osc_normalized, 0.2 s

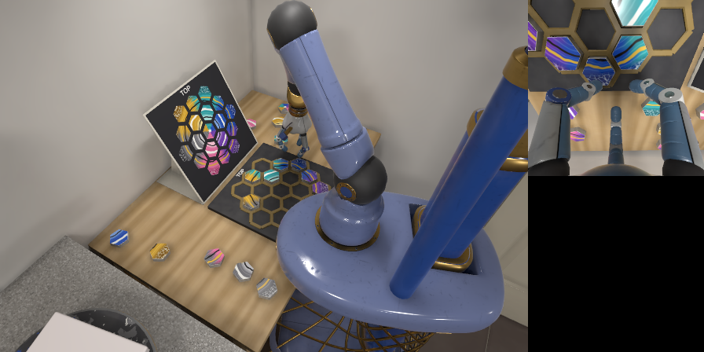R 225 -339 70, 1 1 -100, 63 -78 0, 46, tips 0 -31 147, 27 15 147, -27 16 147. Base. Camera 168 542 892, 12 -66 -74, -99 -17 -1

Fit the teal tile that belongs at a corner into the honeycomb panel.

[0.147, -0.250, 0.004, 0.001, 0.001, -0.010, 0.31, 0.000, 0.000, 0.000, 0.000, 0.000, 0.000, 0.000, 0.000, 0.000, 0.000, 0.000, 0.000]
